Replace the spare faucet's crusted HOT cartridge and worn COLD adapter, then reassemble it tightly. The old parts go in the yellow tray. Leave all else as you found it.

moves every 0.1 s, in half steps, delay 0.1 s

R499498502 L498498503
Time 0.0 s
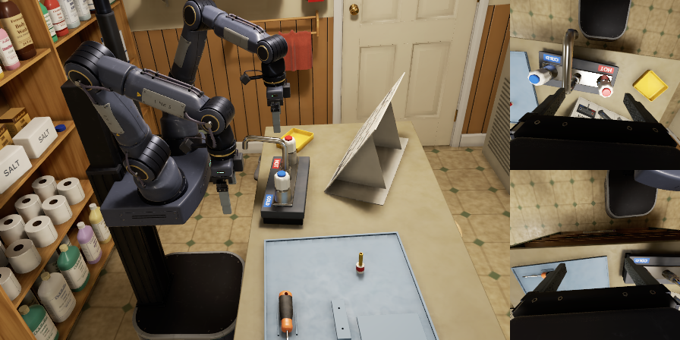C535 R470665460500600500507500600110e399579483 L505658542500600500506500600110e450585597

R498492503 L498492503
R498480503e500482500 L499480502e500482500
R498464503e500464500 L497464501e501464498
R497458501e503454499 L497458501e501454498
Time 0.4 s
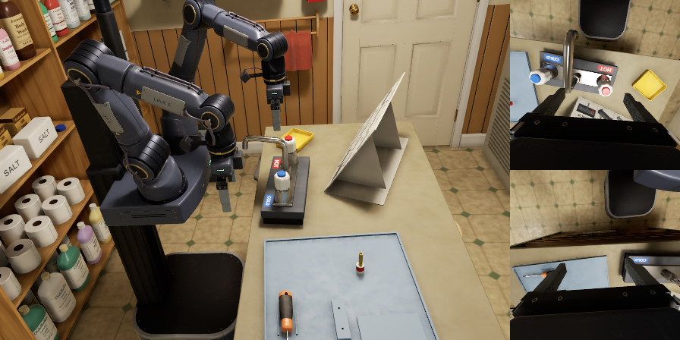C535 R470661461500600500507500600110e399576483 L505654542500600500506500600110e450581597

R497466501e503464499 L498466503e502464501
R499480502e503480499 L498482503e502482501
hold
hold
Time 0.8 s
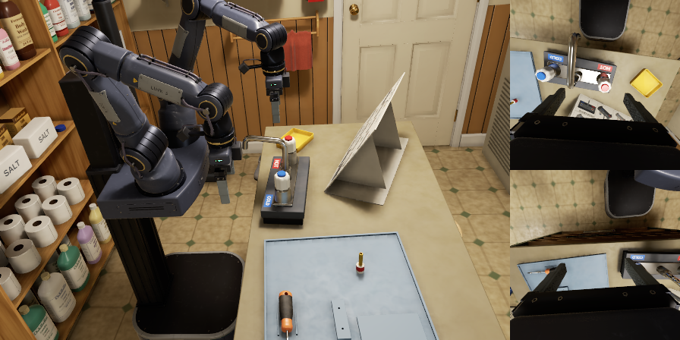C535 R470657460500600500507500600110e400571483 L505650542500600500506500600110e451576597

hold
hold
R496480502 L499476502
R496460502 L499456502
R498438503 L496450502
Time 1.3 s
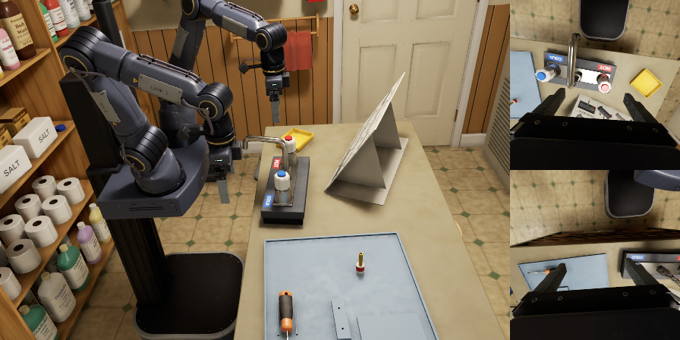C535 R470654460500600500507500600110e398571484 L505647542500600500506500600110e450576597

R498432503 L496458502
R499440502 L499474502
R499456502
R499476502
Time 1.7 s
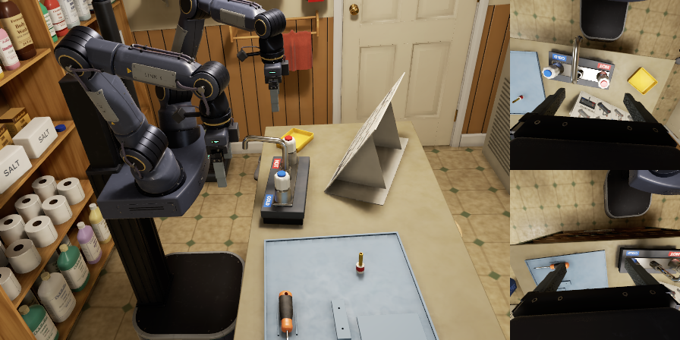C535 R470642460500600500507500600110e396571485 L505640542500600500507500600110e449576597

hold
L498498503
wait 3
R497498505 L497498505
hold
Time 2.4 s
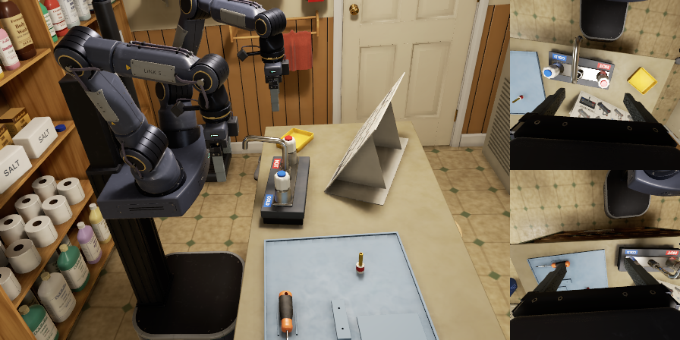C535 R470640460500600500507500600110e396571485 L505640542500600500507500600110e449576598

R495496504
L496498502
hold
hold
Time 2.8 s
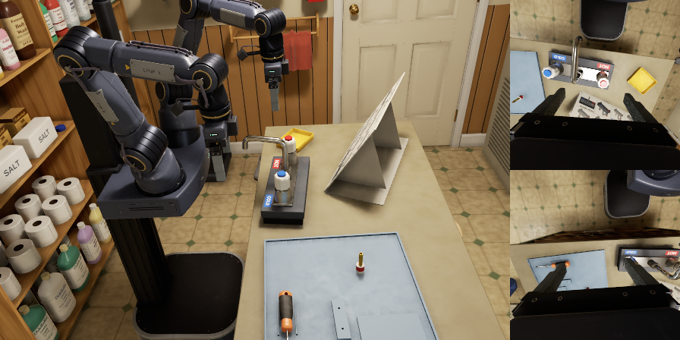C535 R469640461500600500507500600110e395571485 L504640542500600500506500600110e449576598

B501496499
B506486498
B512471496
B518458493
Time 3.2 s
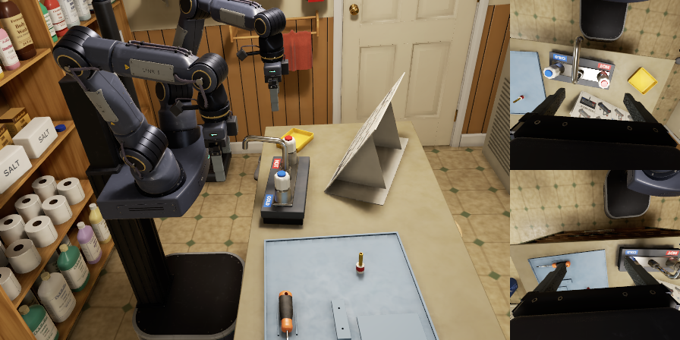C535 R470640458500600500507500600110e397571479 L505640540500600500507500600110e451576592

B521449492
B522447491
B521448492
B517457493
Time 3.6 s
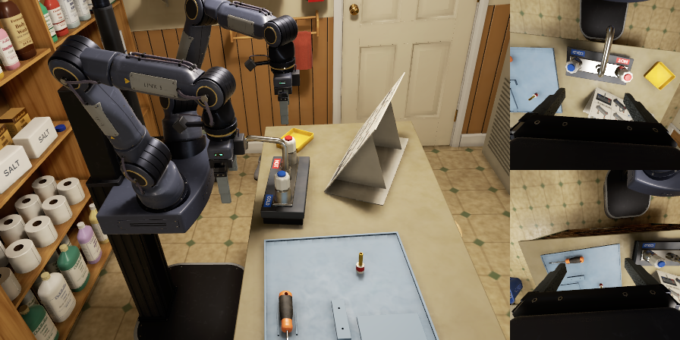C535 R475640434500600500509500600110e402571458 L512640514500600500509500600110e459576569

B512469495
R497496510 B506484497
hold
hold
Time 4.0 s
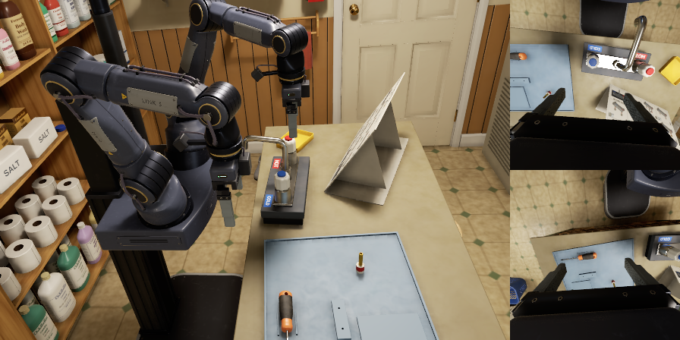C535 R477640422500600500511500599110e403571449 L515640502500600500510500599110e462575560

hold
hold
hold
hold
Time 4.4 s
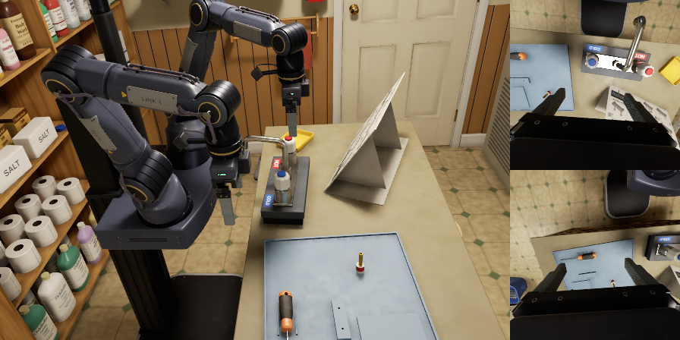C535 R477640422500600500511500599110e404571449 L515640502500600500510500599110e462576560

hold
R508518491500520500460 L496506526500502500460
R518540478500542500460 L497516552500502500460
R530568467500564500460 L497520582500502500460
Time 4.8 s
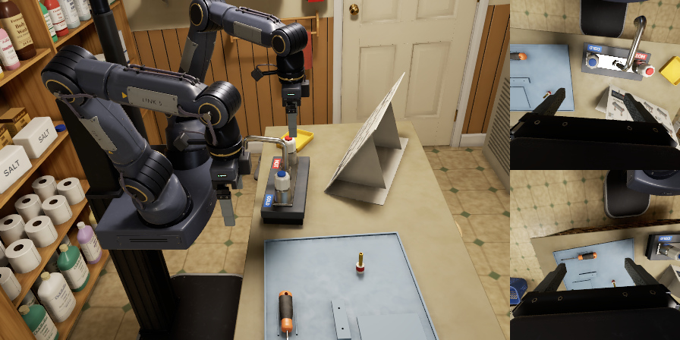C535 R478643420500600500520500598110e407571448 L514641505500600500511500599110e461575563

R533584461498576499500 L495518597500504500500
R535598458498580499460 L493518608500504500460
R535598458498578499460 L494520606500504500460
R535602458498576499468 L494526606500504500461
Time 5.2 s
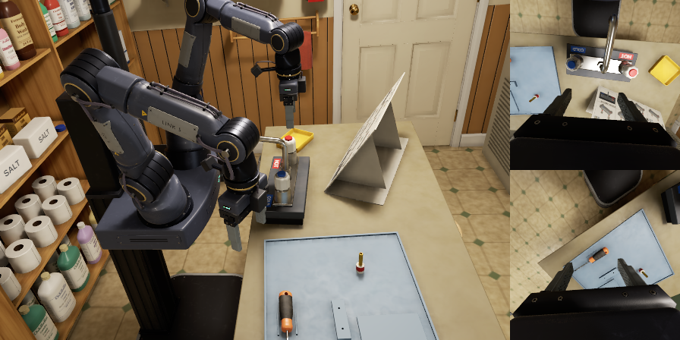C535 R485661412500600500566500576070e421573441 L514646524500600500514500599071e455572577

R532600459498574499500 L494536602500506500500
R530602462498570499500 L493552592
R529602464499568497500 L495568579500504500500
R529604464499564497500 L497584559
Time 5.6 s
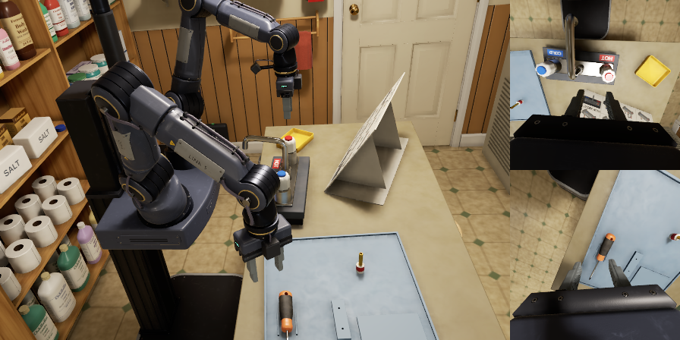C535 R492682404499600500594501533044e437580433 L513655544500600500517500599039e451571586

R527598467498558499500 L498588538
R522582476498544499500 L496576521
R513560487498528499500 L495556511
R503532495498514499500 L497530505
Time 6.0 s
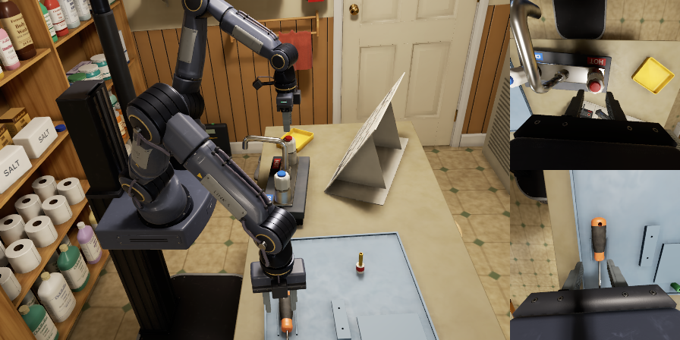C535 R497701398499600500600501497044e450589428 L513671551500600500518500598039e455572586

hold
hold
R499496502
hold
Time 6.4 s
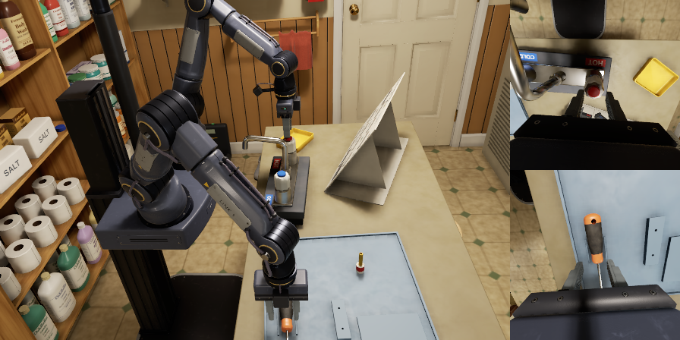C535 R498704397500600499600500493044e450590428 L513674551500600500518500598039e456573585

hold
R500498500 L498498499
R500496500
hold
hold
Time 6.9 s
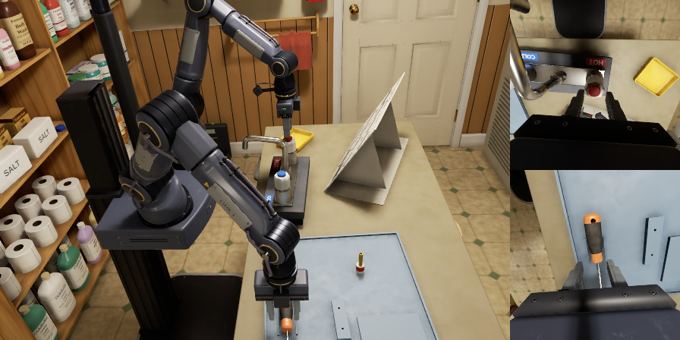C535 R498703397500600499600500493044e450590428 L513674551500600500518500598039e456573585

hold
L499514502500500500492
L498526499
L497524501
hold
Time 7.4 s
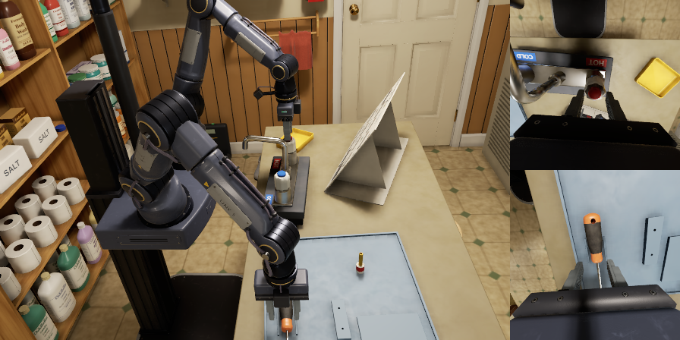C535 R498703397500600499600500493044e450590428 L513677551500600500518500598033e458573584

hold
L499498502
hold
hold
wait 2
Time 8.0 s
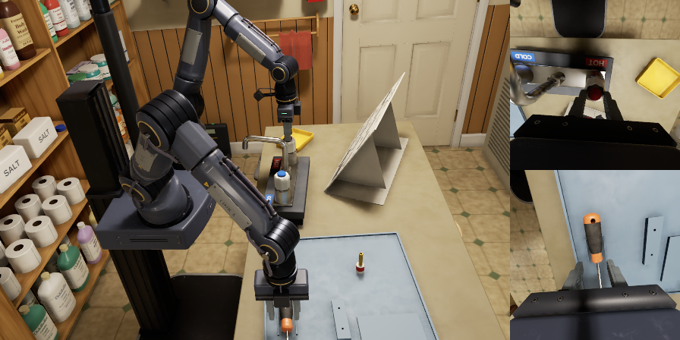C535 R498703397500600499600500493044e450590428 L513678551500600500518500598031e458573584

L499502502
L499506502
L497508501
L496510502
L498510503
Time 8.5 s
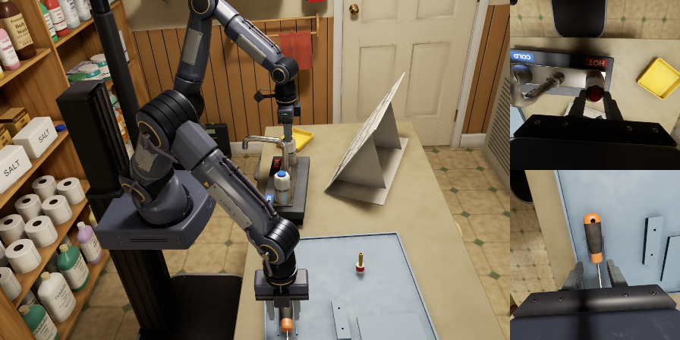C535 R498703397500600499600500493044e450590428 L513679551500600500518500598031e459574583

L499510502
L499500502
hold
hold
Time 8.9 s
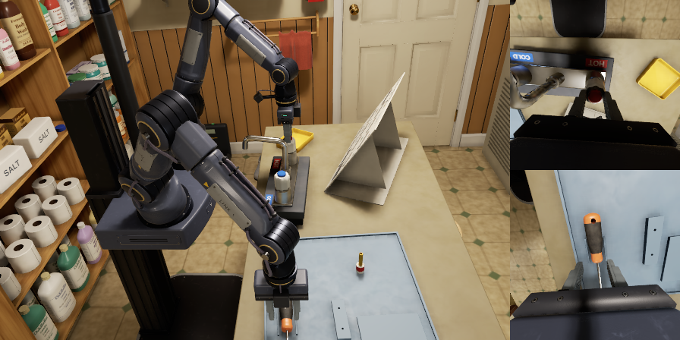C535 R498703397500600499600500493044e451590427 L513679551500600500518500598031e459574583

hold
hold
hold
L497500501500500500468
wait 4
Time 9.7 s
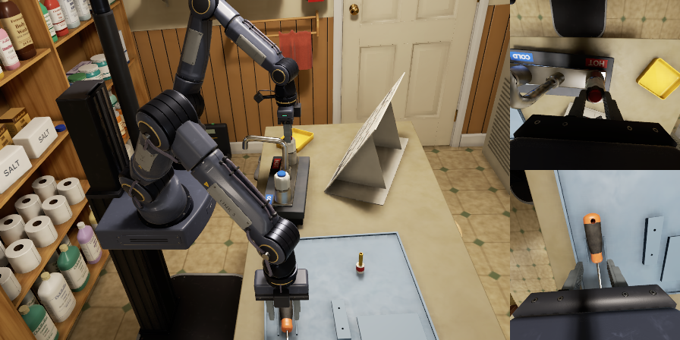C535 R498703397500600499600500493044e450590428 L513679551500600500518500598025e459574583

hold
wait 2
L498480503
L502464508
L514464527
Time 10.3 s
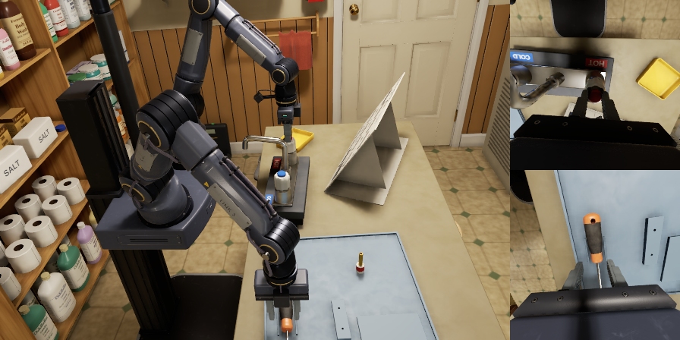C535 R498703397500600499600500493044e450590428 L513677551500600500518500598024e457573585

L528484547
L541512567
L547538577
L543560573
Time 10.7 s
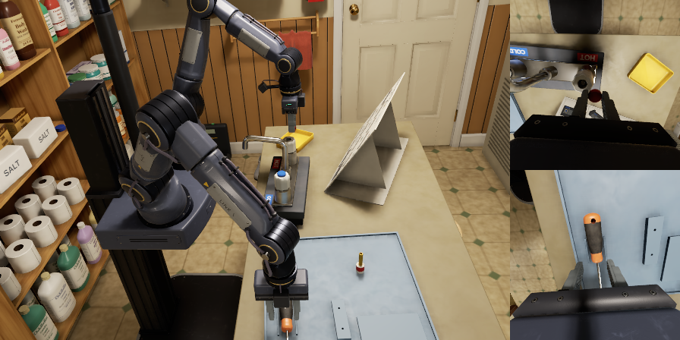C535 R498703397500600499600500493044e450590428 L519676561499600500518500598024e460575587

L539576563
L529588548
L521592539
L514598527499500497500
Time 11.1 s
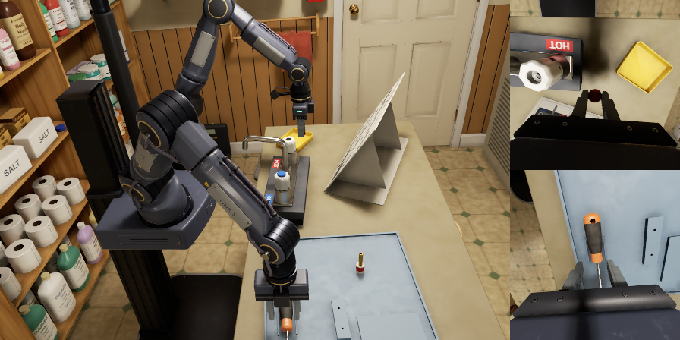C535 R498703397500600499600500493044e450590428 L527692572499600500518500598024e472581587

L509600520
L504584509
L501566505
L499544502
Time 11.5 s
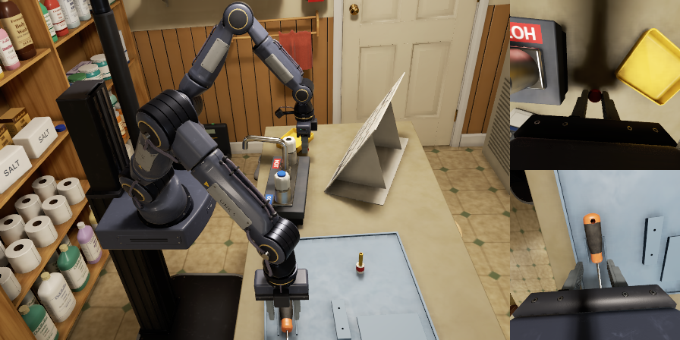C535 R498703397500600499600500493044e450589428 L529711576500600500518500598024e483590586

L499528502
L497512501
hold
hold
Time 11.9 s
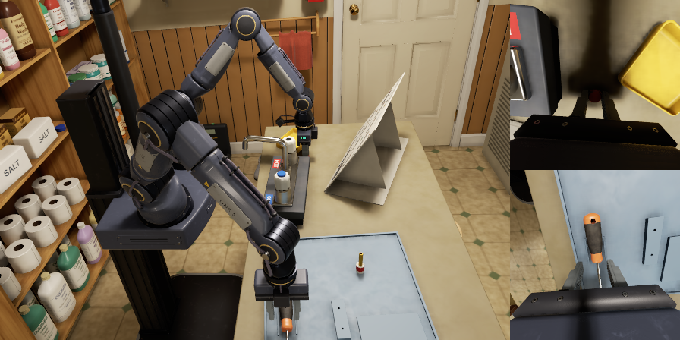C535 R498703397500600499600500493044e450589428 L529716576500600500518500598024e486592586

L497500501500500500515
hold
hold
hold
hold
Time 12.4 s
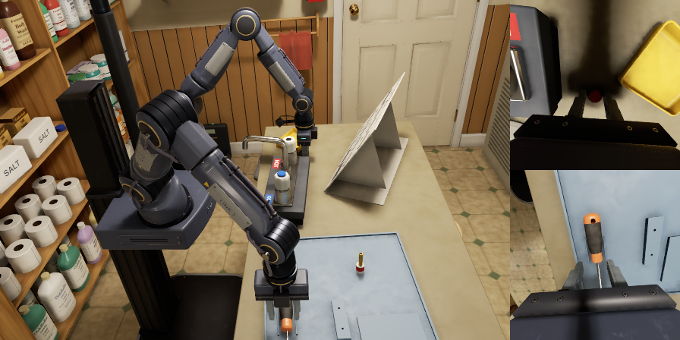C535 R498703397500600499600500493044e450590428 L529716576500600500518500598039e486592586

hold
L499494502
L499474502
L500446500
L498418496
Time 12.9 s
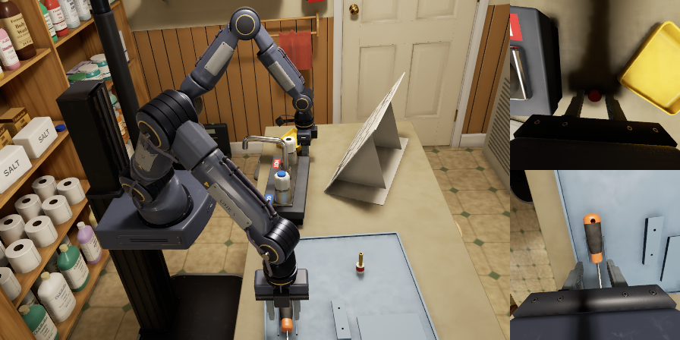C535 R498703397500600499600500493044e450589428 L529713576501600500518500598039e483589586

L495400492
L491390483
L488392474
L485396463
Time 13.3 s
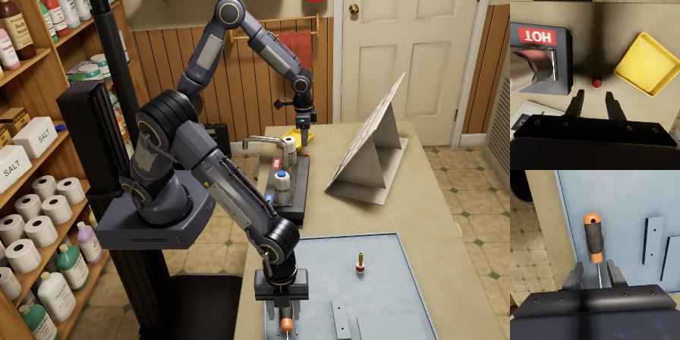C535 R498703397500600499600500493044e450590428 L528693573501600500518500598039e470580588

L481402454
L477410442
L474418431
L472426422
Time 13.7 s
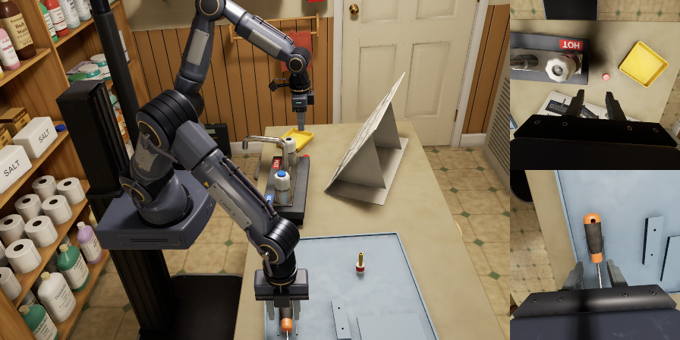C535 R498703397500600499600500493044e450590428 L524673563501600500518500598039e459574587

L470436419
L467446412
L465454404
L463466403
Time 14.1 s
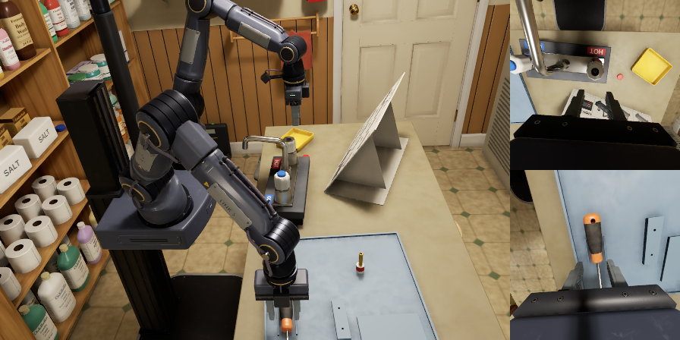C535 R498703397500600499600500493044e450590428 L518661545501600500518500598039e456572583

L462474397
L462486397
L462498397
L462516400
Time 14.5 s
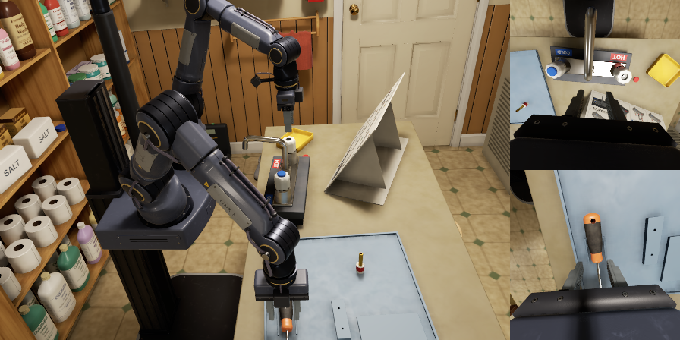C535 R498703397500600499600500493044e450590428 L511656524500600500518500598039e457572574

L465530404
L469552416
L475568433
L483568459
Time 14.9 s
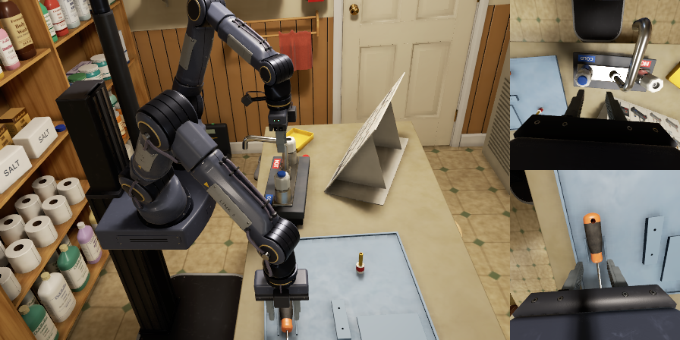C535 R498703397500600499600500493044e450590428 L505664505500600500518500598039e461575561

L491554483
L497530498
hold
hold
